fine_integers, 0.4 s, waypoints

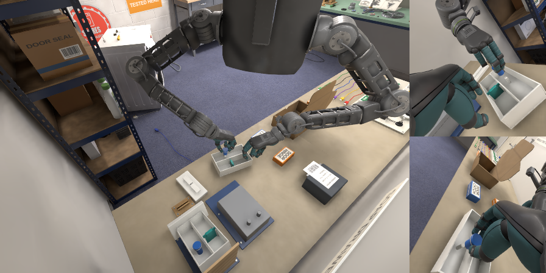R 292 -71 886, 10 9 -99, -67 74 0, 20, tips 15 29 124, 23 64 125, 6 64 125, -10 42 56. L 299 55 899, 22 -18 -96, -51 82 -27, 39, tips 15 -20 124, 24 -74 125, 6 -73 125, -10 -40 66. Base. Camera 864 96 1602, -62 -29 -72, -37 93 -6
29246,-7070,88642,-10910,28127,656,2025,1513,2909,12379,2317,6425,12536,566,6442,12473,-978,4216,5596,29894,5533,89878,-8394,28416,-3515,3867,1476,-1978,12427,2354,-7357,12515,636,-7332,12544,-1004,-4045,6599,0,0,0

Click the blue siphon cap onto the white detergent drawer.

29115,-6997,86742,-11108,28576,111,534,1730,4648,11836,2249,5483,12287,551,5608,12165,-972,4136,5642,29911,5556,89885,-8394,28417,-3521,3336,1525,-2148,12379,2353,-7279,12515,635,-7200,12492,-1004,-3945,6599,2,9,3
